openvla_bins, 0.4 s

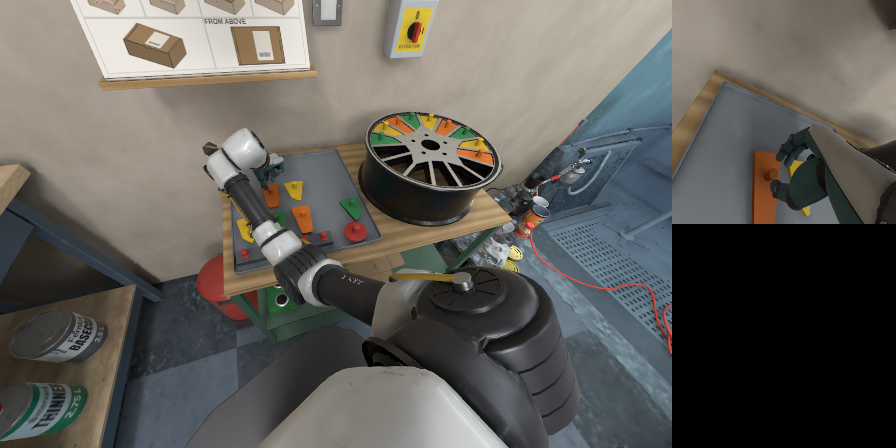R -220 -136 725, -6 60 79, 10 -79 61, 25, tips 15 27 124, 24 67 125, 6 67 125, -10 40 66, -22 39 59. Base. Head -40 49. Camera 1371, 6 -60 -80

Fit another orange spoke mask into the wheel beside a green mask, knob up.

128 141 144 128 128 128 26 128 132 128 128 123 128 128 123 128 128 128 128 128 128 128 128 128 128 128 128
